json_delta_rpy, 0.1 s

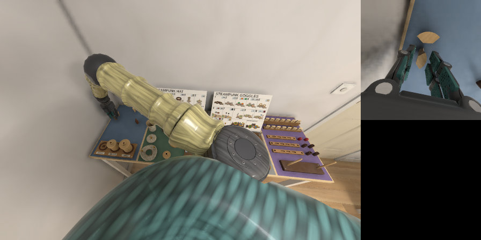R 956 -212 55, 3 2 -100, -80 -60 -3, 33. Base. Camera 98 -59 849, 38 -47 -79, -78 -63 0

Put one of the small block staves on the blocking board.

{"arm": {"position": {"x": 0.0, "y": 0.1, "z": -1.6}}}
